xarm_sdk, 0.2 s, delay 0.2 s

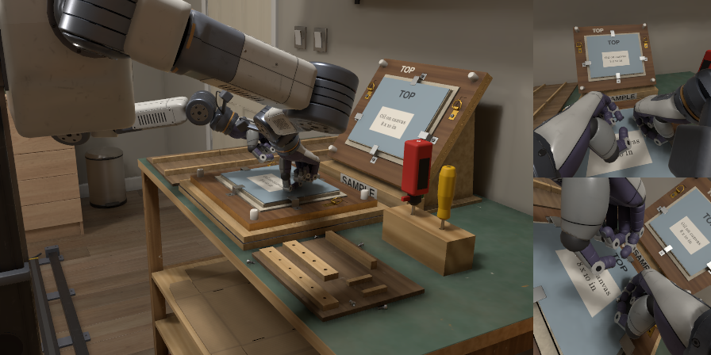R 541 118 58, 0 0 -100, 88 48 0, 0, tips 18 38 106, 19 52 107, 7 44 66, -9 40 59, -21 40 54. L 528 180 124, 26 -56 -79, -97 -15 -21, 5, tips 17 -33 106, 18 -62 108, 6 -44 74, -9 -40 66, -21 -39 59. Base. Camera -82 -974 493, 43 85 -30, 89 -45 0
right.set_servo_cartesian([540.9, 118.2, 58.2, 180.0, -0.1, 118.4])
right.set_gripper_position(0)
right.move_thumb(17.6, 37.7, 105.8)
right.move_index(19.2, 52.5, 106.8)
right.move_middle(6.7, 44.0, 66.3)
right.move_ring(-9.5, 40.2, 59.2)
right.move_little(-21.1, 40.2, 53.5)
left.set_servo_cartesian([527.9, 179.6, 123.9, -165.1, -35.4, -89.9])
left.set_gripper_position(47)
left.move_thumb(17.3, -32.6, 106.2)
left.move_index(18.0, -61.8, 107.8)
left.move_middle(6.3, -43.8, 74.3)
left.move_ring(-9.5, -40.4, 66.2)
left.move_little(-21.1, -39.4, 59.4)
base.move(0.0, 0.0, 0.0)

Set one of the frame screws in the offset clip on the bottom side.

right.set_servo_cartesian([540.4, 117.2, 64.2, 180.0, 0.0, 118.4])
right.move_thumb(17.7, 40.7, 104.5)
right.move_index(19.4, 49.9, 105.5)
right.move_middle(6.7, 45.0, 64.0)
right.move_ring(-10.1, 42.9, 56.9)
right.move_little(-21.0, 41.0, 52.0)
left.set_servo_cartesian([528.6, 155.9, 119.8, -165.1, -35.4, -89.9])
left.set_gripper_position(48)
left.move_thumb(17.4, -32.3, 106.3)
left.move_index(18.0, -61.4, 107.8)
left.move_middle(6.2, -43.9, 73.8)
left.move_ring(-9.5, -40.4, 65.8)
left.move_little(-20.9, -39.4, 59.4)
base.move(0.0, -0.1, 0.0)
